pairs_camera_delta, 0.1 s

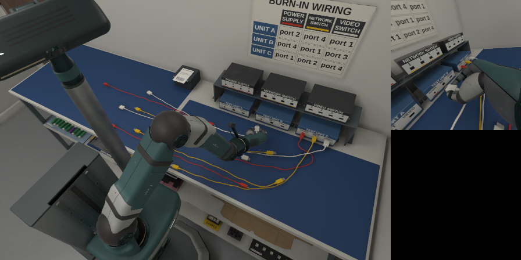R 270 0 1062, 20 -36 91, 98 8 -19, 8, tips 16 31 124, 16 63 124, 6 45 63. Base. Camera 1819, -10 -61 -78

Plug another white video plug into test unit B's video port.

position x=+56 y=+11 z=-24 rotation rx=+0.6 ry=+3.1 rz=+3.6 grip=-8 thumb thumb_x=+1 thumb_y=+12 thumb_z=-4 index index_x=+2 index_y=-10 index_z=-4 middle middle_x=+0 middle_y=+0 middle_z=+1
